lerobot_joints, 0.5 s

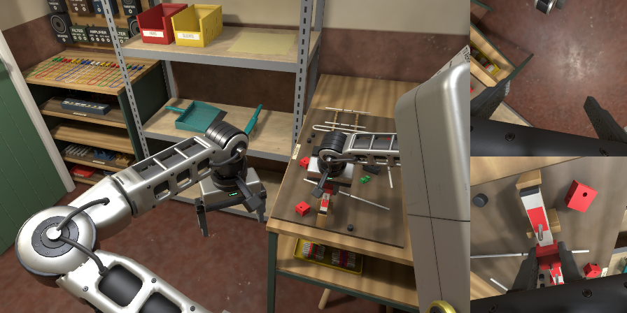R joints 107 -2 -120 63 -81 69 -97, 576 -3 894, 32 -12 -94, 35 94 0, 28. L joints 140 58 -125 115 -64 89 -116, 370 260 1010, 0 0 -100, -26 96 0, 110. Torso joints 336. Base. Camera -92 235 1547, 79 2 -61, -2 -100 -5
{"right_j1.pos": 107.0, "right_j2.pos": -1.6, "right_j3.pos": -120.0, "right_j4.pos": 63.1, "right_j5.pos": -80.7, "right_j6.pos": 68.8, "right_j7.pos": -97.0, "right_grip.pos": 25, "left_j1.pos": 140.3, "left_j2.pos": 57.9, "left_j3.pos": -124.5, "left_j4.pos": 115.3, "left_j5.pos": -63.7, "left_j6.pos": 89.1, "left_j7.pos": -115.5, "left_grip.pos": 100, "t1.pos": 335.9, "forward.pos": 0.0, "left.pos": 0.0, "turn_left.pos": 0.0}

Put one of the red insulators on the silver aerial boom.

{"right_j1.pos": 106.9, "right_j2.pos": -1.6, "right_j3.pos": -120.0, "right_j4.pos": 63.2, "right_j5.pos": -80.8, "right_j6.pos": 68.7, "right_j7.pos": -96.9, "right_grip.pos": 39, "left_j1.pos": 140.3, "left_j2.pos": 57.9, "left_j3.pos": -124.5, "left_j4.pos": 115.3, "left_j5.pos": -63.7, "left_j6.pos": 89.1, "left_j7.pos": -115.5, "left_grip.pos": 100, "t1.pos": 335.8, "forward.pos": 0.0, "left.pos": 0.0, "turn_left.pos": 0.0}
